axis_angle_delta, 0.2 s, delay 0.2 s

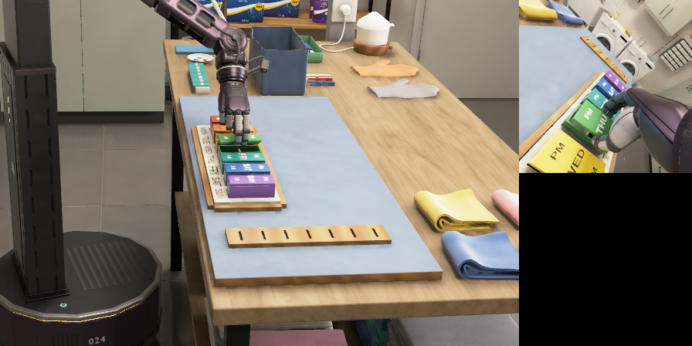R 214 -709 88, 0 0 -100, -24 -97 0, 35, tips 11 15 104, 20 63 105, 5 63 105, -9 36 47, -18 35 43. Base. Camera -461 -2286 773, 38 83 -41, 92 -40 5

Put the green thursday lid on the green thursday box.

position: -0.2 -0.3 -0.4; rotation: -0.05 -0.06 -1.00 0.4; gripper: 2.1; thumb: 0.2 1.5 -0.3; index: -0.1 -0.8 -0.1; middle: 0.0 -0.8 -0.2; ring: 0.0 0.0 0.0; little: 0.0 0.0 0.0
base: 0.0 0.0 0.0
